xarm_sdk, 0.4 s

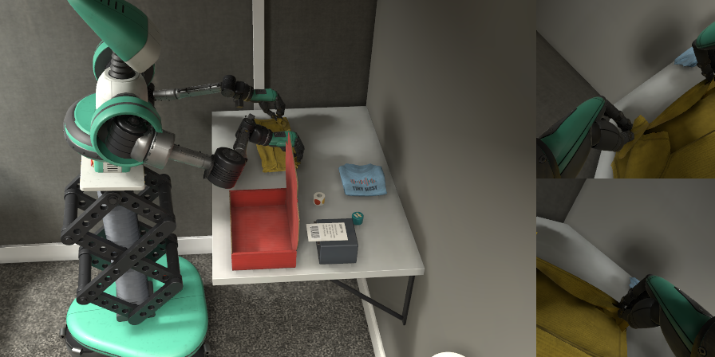R 594 71 38, 43 -3 -90, 90 -4 44, 0, tips 16 41 125, 21 53 126, 4 48 126, -13 47 122, -27 49 109. L 570 279 73, 43 -3 -90, -90 6 -43, 0, tips 16 -39 125, 22 -52 126, 9 -52 126, -13 -47 122, -27 -49 109. Base. Camera 142 -1758 1381, 15 78 -61, 98 -19 0
right.set_servo_cartesian([594.3, 71.2, 38.4, 154.2, 0.5, 86.9])
right.set_gripper_position(0)
right.move_thumb(15.8, 40.9, 124.7)
right.move_index(21.4, 52.6, 126.1)
right.move_middle(3.8, 48.4, 126.1)
right.move_ring(-12.7, 47.0, 121.5)
right.move_little(-27.2, 49.0, 109.3)
left.set_servo_cartesian([570.2, 279.2, 73.2, -154.6, -0.2, -93.6])
left.set_gripper_position(0)
left.move_thumb(15.7, -38.8, 124.8)
left.move_index(22.2, -52.0, 126.2)
left.move_middle(8.5, -51.8, 125.6)
left.move_ring(-12.6, -47.4, 122.0)
left.move_little(-27.2, -49.2, 109.3)
base.move(0.0, 0.0, 0.0)

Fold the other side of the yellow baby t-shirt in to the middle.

right.set_servo_cartesian([588.6, 71.4, 32.8, 149.2, 0.2, 86.9])
right.set_gripper_position(1)
right.move_thumb(20.4, 80.6, 101.2)
right.move_index(19.2, 29.1, 113.9)
right.move_middle(5.3, 35.3, 118.2)
right.move_ring(-12.7, 46.9, 121.6)
right.move_little(-27.9, 49.6, 109.2)
left.set_servo_cartesian([551.0, 280.5, 53.9, -149.7, -0.4, -93.6])
left.move_thumb(20.5, -80.1, 101.3)
left.move_index(18.0, -26.4, 112.9)
left.move_middle(5.2, -39.7, 118.7)
left.move_ring(-12.6, -47.3, 122.0)
left.move_little(-27.1, -49.7, 109.3)
base.move(0.1, -0.1, 0.0)
